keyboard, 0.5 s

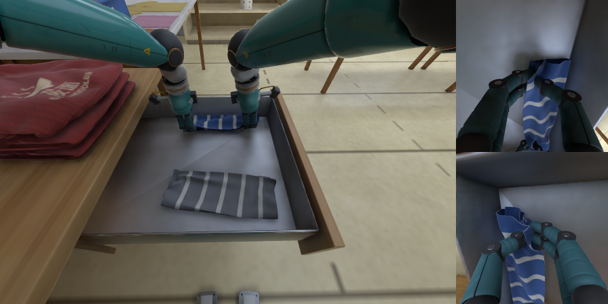R 73 348 400, 16 97 18, 4 18 -98, 0, tips 0 -9 143, 12 4 147, -12 3 146. L -126 350 389, 0 99 16, -2 -16 99, 0, tips 0 10 145, 12 -4 147, -12 -4 146. Base. Head 0 52. Camera 1038, 0 79 62, 100 0 0

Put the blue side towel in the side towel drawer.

R> s1 L> a1 f1 s3
